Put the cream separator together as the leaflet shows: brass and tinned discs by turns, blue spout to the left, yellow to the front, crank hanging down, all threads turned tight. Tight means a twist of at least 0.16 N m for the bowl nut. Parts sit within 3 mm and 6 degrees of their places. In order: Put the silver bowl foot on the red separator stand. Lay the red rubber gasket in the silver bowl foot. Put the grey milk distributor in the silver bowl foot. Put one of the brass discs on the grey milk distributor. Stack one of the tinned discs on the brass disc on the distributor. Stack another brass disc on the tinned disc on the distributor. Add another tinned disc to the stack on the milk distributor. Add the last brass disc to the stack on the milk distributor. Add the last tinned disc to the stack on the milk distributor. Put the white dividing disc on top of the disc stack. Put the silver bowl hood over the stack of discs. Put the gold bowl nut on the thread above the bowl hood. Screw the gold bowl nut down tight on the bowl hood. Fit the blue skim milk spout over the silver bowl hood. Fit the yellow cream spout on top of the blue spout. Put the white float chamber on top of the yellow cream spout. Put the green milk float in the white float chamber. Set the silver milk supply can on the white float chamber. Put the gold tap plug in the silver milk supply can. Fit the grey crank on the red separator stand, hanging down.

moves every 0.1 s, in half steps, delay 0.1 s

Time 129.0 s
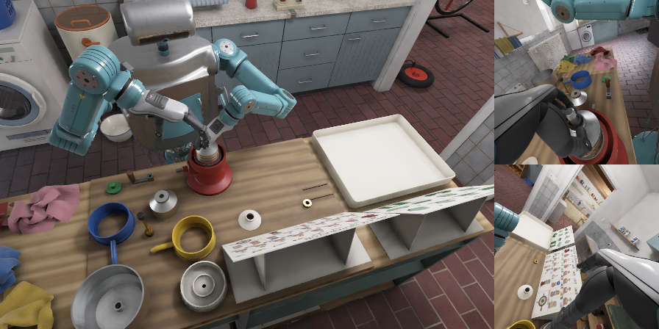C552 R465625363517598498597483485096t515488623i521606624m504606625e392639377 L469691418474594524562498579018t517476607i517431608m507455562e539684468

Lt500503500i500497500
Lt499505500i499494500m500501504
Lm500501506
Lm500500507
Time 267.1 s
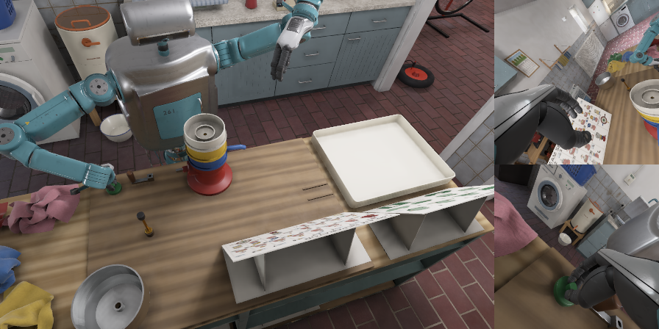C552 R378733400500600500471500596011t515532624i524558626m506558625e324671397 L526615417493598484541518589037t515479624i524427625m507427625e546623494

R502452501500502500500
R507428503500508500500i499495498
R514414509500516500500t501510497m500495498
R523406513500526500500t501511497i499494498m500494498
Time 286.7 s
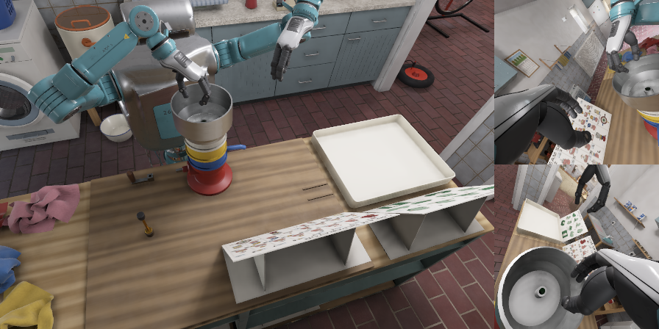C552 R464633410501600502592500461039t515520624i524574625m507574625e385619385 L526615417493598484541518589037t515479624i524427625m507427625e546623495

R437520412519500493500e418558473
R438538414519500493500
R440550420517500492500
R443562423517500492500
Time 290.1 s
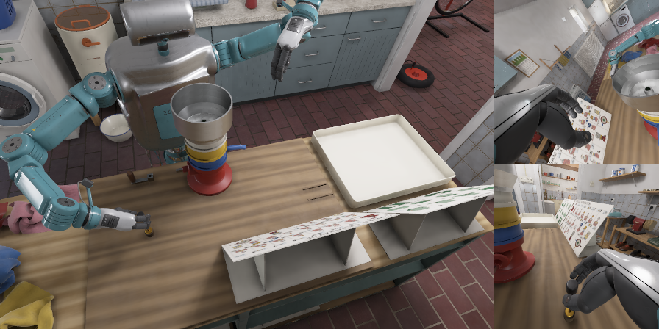C552 R421707354522582553592500460031t515524624i524569625m507570625e337671386 L526615417493598484541518589037t515479624i524427625m507427625e546623494

Rt500503500i500495500m500495500
Rt500503500i500494500m500495500
Rt500503500i500494500m500495500
Rt500503500i500494500m500495500
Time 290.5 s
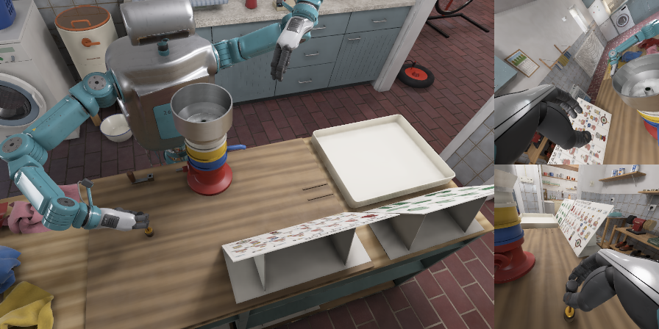C552 R421707354522582553592500460022t515527624i524564626m507564625e337671386 L526615417493598484541518589037t515479624i524427625m507427625e546623494

Rt500499500i500499500m500499500
Rt500507499i499497499m499498499
Rt501514497i498495498m499496498
Rt502518495i498492497m499493497
hold
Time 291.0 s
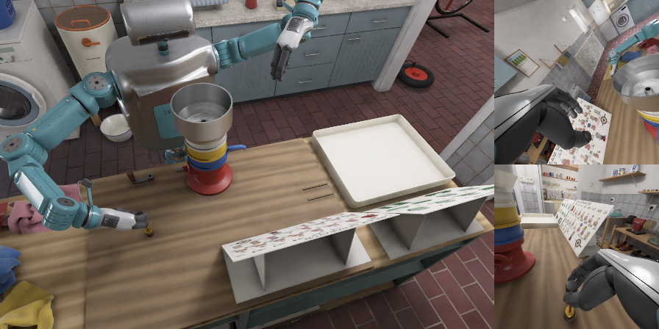C552 R421707354522582553592500460018t515528624i524560626m506562625e337671386 L526615417493598484541518589037t515479624i524427625m507427625e546623494

Rt501517495i499490497m500491497
hold
hold
R500480500
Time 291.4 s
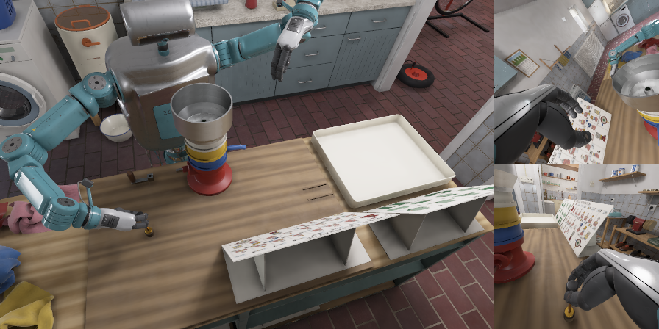C552 R421707354522582553592500460016t515529624i524560626m506561625e337671386 L526615417493598484541518589037t515479624i524427625m507427625e546623494

R500460500
R502444501e499478497
R501438503
R504422511
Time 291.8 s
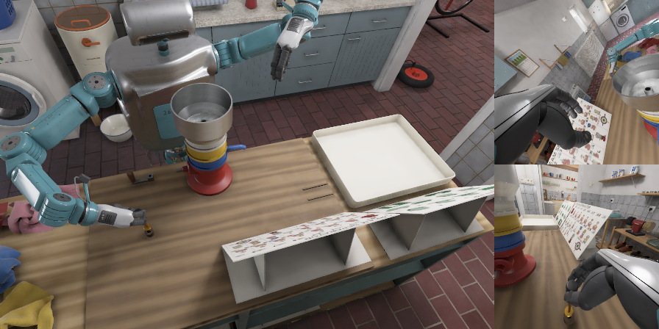C552 R421700354522582553592500460016t515529624i524560626m506561626e337669386 L526615417493598484541518589037t515479624i524427625m507427625e546623494

R508408517
R512398526
R515394529
R518394533
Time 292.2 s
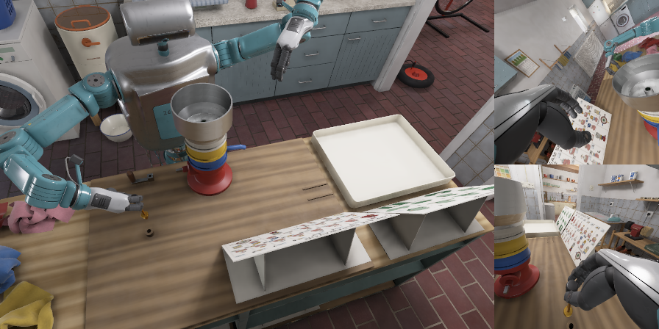C552 R423682357522582552592500460016t515529624i524560626m506561626e338664385 L526615417493598484541518589037t515479624i524427625m507427625e546623494

R519396535e518464489
R522396539e520460489
R524398539
R525400540
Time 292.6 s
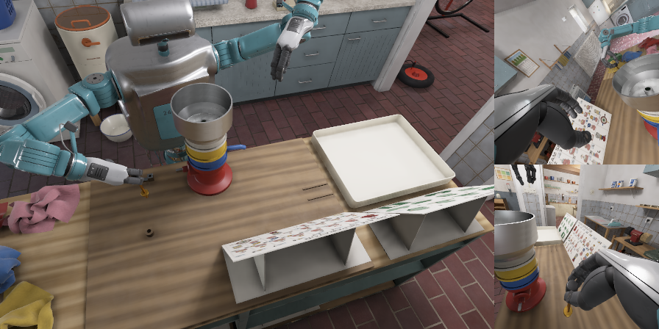C552 R427660364522582552592500460016t515529624i524560626m506561626e342657382 L526615417493598484541518589037t515479624i524427625m507427625e546623494

R526400543501500498500
R529402546
R533404548
R537406550e548442496
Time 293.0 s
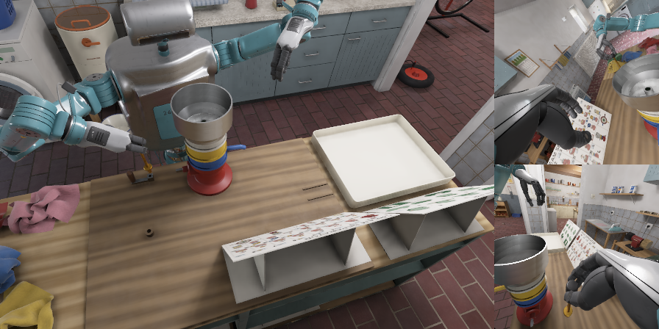C552 R432639374523582553592500460016t515529624i524560626m506561626e350648379 L526615417493598484541518589037t515479624i524427625m507427625e546623494

R538408552e547434502
R540412556e553436505
R544416558e556442508
R549420562e558438513
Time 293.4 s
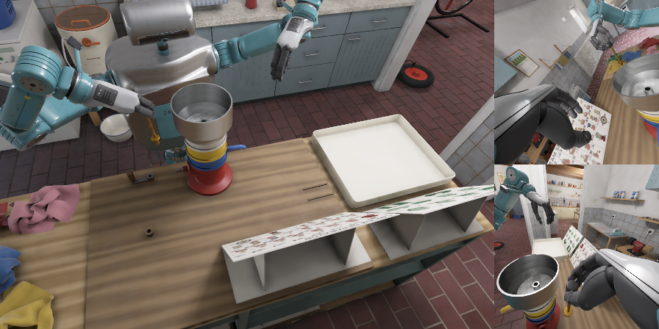C552 R440619385522582553592500460016t515529624i524560626m506561626e361635379 L526615417493598484541518589037t515479624i524427625m507427625e546623494

R552426568e560438519
R560438571e558444522
R566450572e559450525
R571470575e555460523
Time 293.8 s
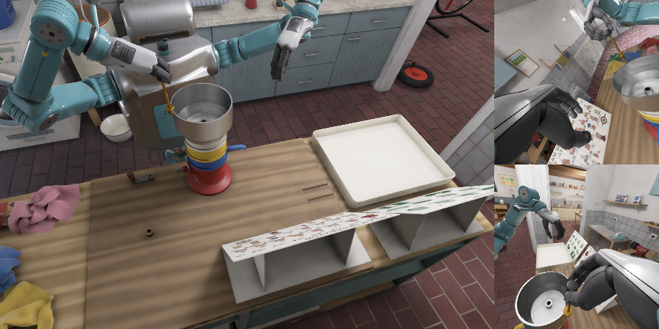C552 R451604399522582553592500461016t515529624i524560626m506561626e373622383 L526615417493598484541518589037t515479624i524427625m507427625e546623494

R573492575e551474519
R563518564t503517495m500491496e536492508
R549540547e520508496
R527560523
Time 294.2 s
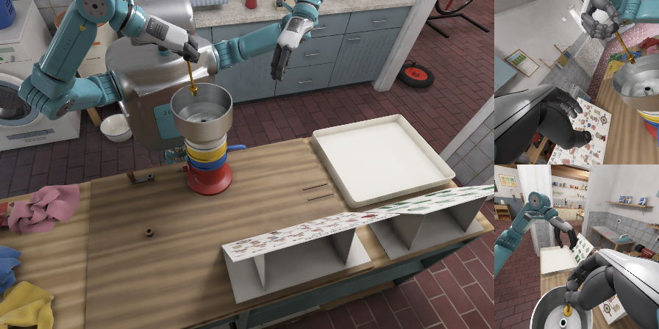C552 R466602414522582553592500461016t515529624i524560626m507561626e384616387 L526615417493598484541518589037t515479624i524427625m507427625e546623494

R509572509
R500576500
R498574499
R498562499
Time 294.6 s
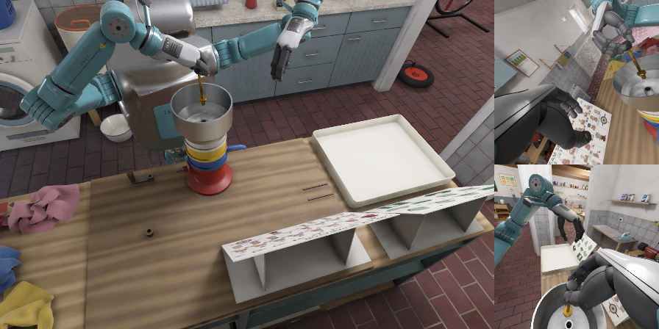C552 R469616417523582553592500460016t516529624i524560626m507561625e382623382 L526615417493598484541518589037t515479624i524427625m507427625e546623494

R500546500
R500526500
hold
hold
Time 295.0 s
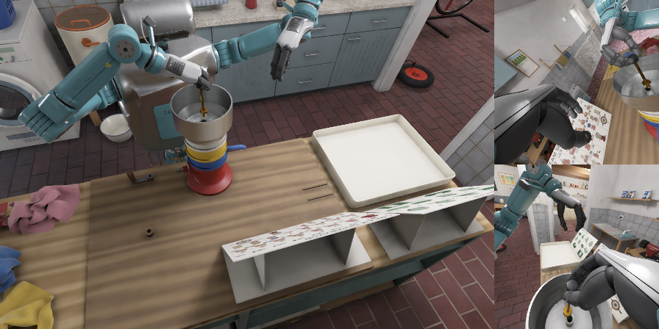C552 R469626417523582553592500460016t516529624i524560626m507561625e379629379 L526615417493598484541518589037t515479624i524427625m507427625e546623494

hold
R501502498497500501500
R501506498494500504500
R501506498492500503500
R503506499495500502500e498492504
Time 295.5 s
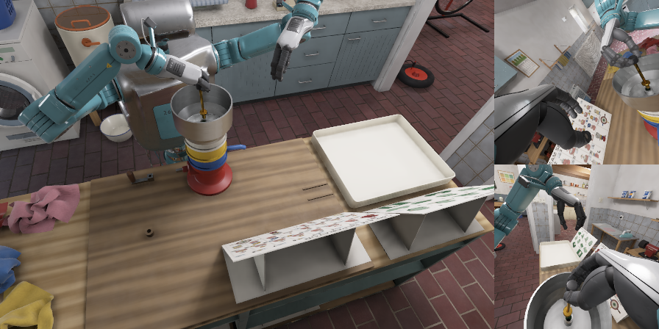C552 R469627417522583551592500460016t516529624i524560626m507561625e380629380 L526615417493598484541518589037t515479624i524427625m507427625e546623494

hold
hold
hold
R498500499
R497502501
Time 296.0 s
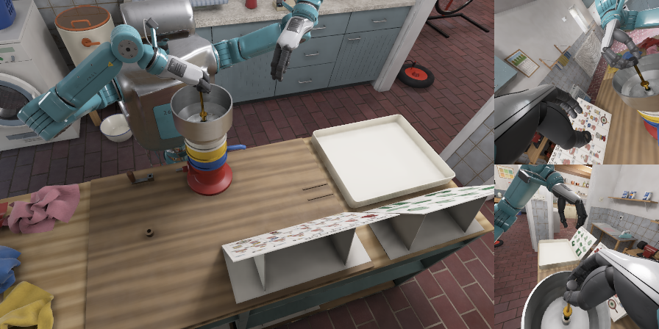C552 R469627416521584549592500460016t516529624i524560626m507561625e379628380 L526615417493598484541518589037t515479624i524427625m507427625e546623494

R497506501
R500508500
R500510500
R500510500
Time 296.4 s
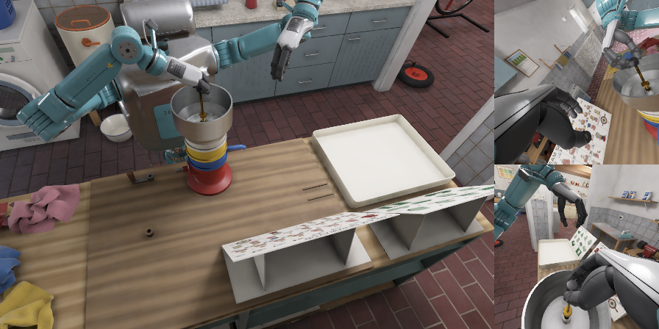C552 R469628416521584549592500460016t516529624i524560626m507561625e379628380 L526615417493598484541518589037t515479624i524427625m507427625e546623494

R500506500
hold
R500500500
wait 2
R500512500
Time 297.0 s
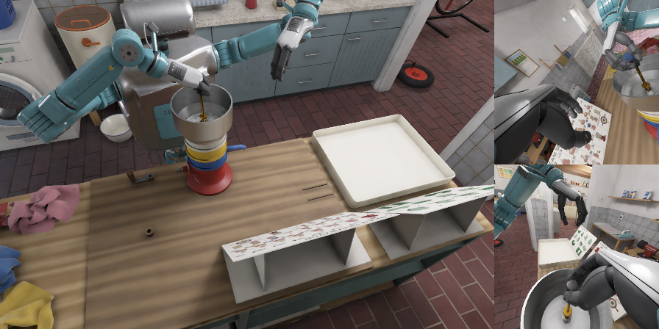C552 R469630416521584549592500460016t516529624i524560626m507561625e379629379 L526615417493598484541518589037t515479624i524427625m507427625e546623494

R500522500
R500526500
R501520498t501513496i498493497m499494497
R500512500t500504499i499498499m500498499
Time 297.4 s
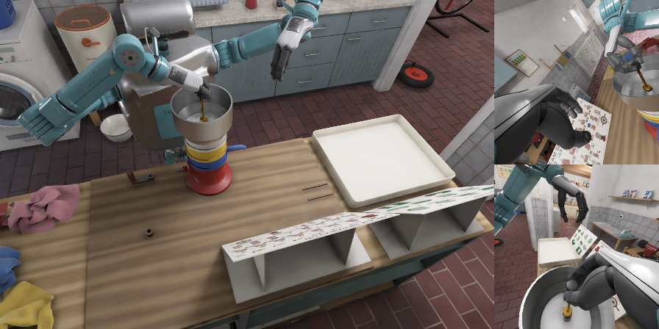C552 R469633416521584549592500460016t516529624i524560626m507561625e378631379 L526615417493598484541518589037t515479624i524427625m507427625e546623494

Rt500499500i500501500m500501500
Rt500499500i500501500m500501500
Rt500499500i500502500m500502500
Rt500498500i500502500m500502500
Rt500495500i500507500m500507500
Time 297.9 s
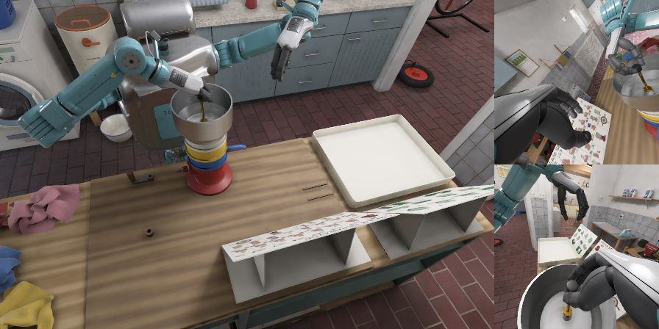C552 R469635416521584549592500460021t516527624i524562626m507563625e377632378 L526615417493598484541518589037t515479624i524427625m507427625e546623494

Rt500490500i500512500m500511500
Rt500493500
Rt500497500
hold
